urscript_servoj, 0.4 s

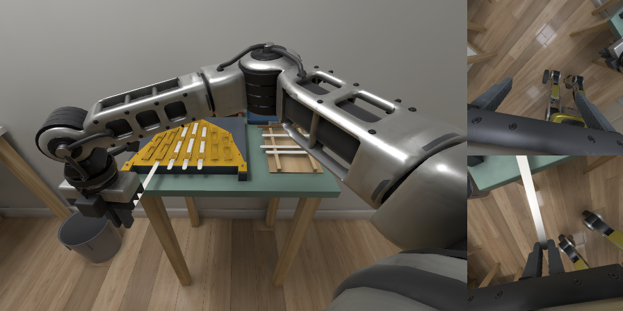R joints 93 9 -100 88 -86 80 -66, 421 30 45, -2 2 -100, -59 -81 0, 11. L joints 147 59 -110 109 -54 109 -129, 331 270 321, 0 0 -100, 0 -100 0, 110. Torso joints 385. Base. Head -31 41. Camera 112 -44 416, 64 -39 -66, -52 -85 0
servoj([1.6150, 0.1529, -1.7388, 1.5273, -1.4991, 1.3984, -1.1468]) # right
rq_move(230) # right
servoj([2.5638, 1.0318, -1.9267, 1.8995, -0.9348, 1.8950, -2.2579]) # left
rq_move(0) # left
set_torso([0.385])
set_base([0.000, 0.000, 0.0000])
set_head([-0.5453, 0.7164])

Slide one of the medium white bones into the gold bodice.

servoj([1.6074, 0.1843, -1.7388, 1.4649, -1.4942, 1.4026, -1.2435]) # right
rq_move(255) # right
set_base([0.000, 0.000, -0.0003])
